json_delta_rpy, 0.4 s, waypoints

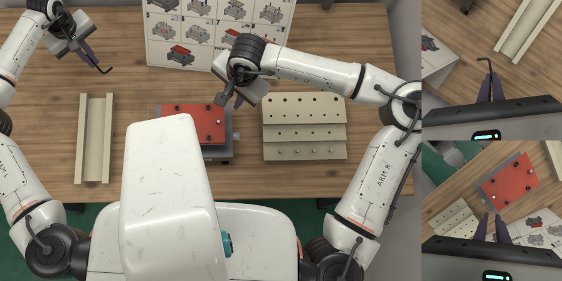R 429 -68 207, 1 4 -100, 62 78 4, 20. L 570 346 98, -4 -12 -99, -71 71 -6, 6. Base. Camera 91 -22 1104, 25 1 -97, 5 -100 1

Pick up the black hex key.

{"right": {"position": {"x": 17.0, "y": 52.8, "z": 37.9}, "rotation": {"roll": 16.0, "pitch": -7.9, "yaw": 15.4}, "grip": 0.19}, "left": {"position": {"x": -50.5, "y": -76.1, "z": 52.7}, "rotation": {"roll": -14.3, "pitch": 10.2, "yaw": 18.7}, "grip": 0.00}, "base": {"forward": -0.1, "left": 0.0, "turn_left": 0.0}}
